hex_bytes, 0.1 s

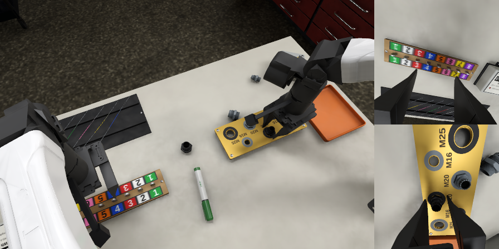R 218 578 288, 0 100 -1, -53 1 85, 40. L -205 497 80, -5 100 -2, -88 -5 -47, 75. Camera 612, -2 88 47, 100 3 0

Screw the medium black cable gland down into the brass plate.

7FC7F07FE7FF7FF77976F800800800800800800000
